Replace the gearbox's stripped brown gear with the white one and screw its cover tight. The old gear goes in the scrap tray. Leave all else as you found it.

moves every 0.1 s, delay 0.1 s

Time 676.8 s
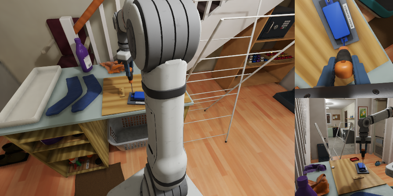C545 R478595390500600500450500414027e506519304

R499499500501554499500
R501500502500554500500
R501500500501554500500
R502500500501554500500
R501499499501554500500
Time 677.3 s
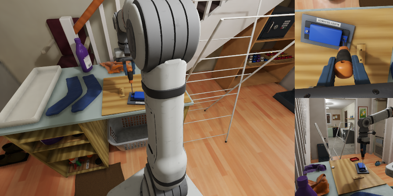C545 R478595391500600500400501494027e506519304

R501499499501555500500
R501500499501555500500
R501500499501554500500
R502500500500554500500
R501500500500554500500
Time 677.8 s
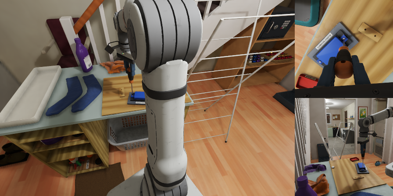C545 R478595390500600500440500580027e507519304

R499500499501554499500
R499500499501554499500
R500499498501554500500
R500500499501554500500
R500500498501554500500
